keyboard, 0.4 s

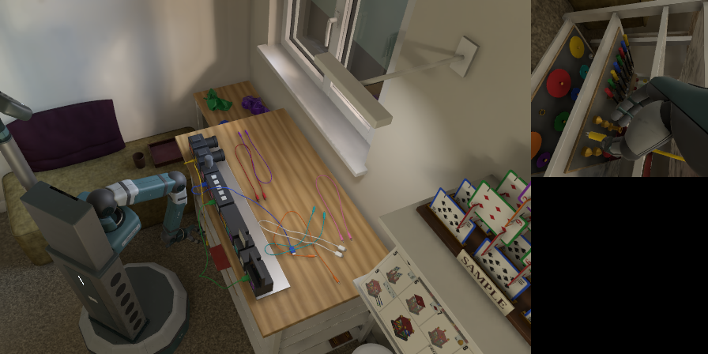R -276 1938 1251, 68 73 -9, 10 4 99, 28, tips 15 25 124, 21 68 126, 4 68 125. Base. Camera 2351, 3 75 66, 100 -4 0

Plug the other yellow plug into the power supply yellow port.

> d9 f10 s2 e1
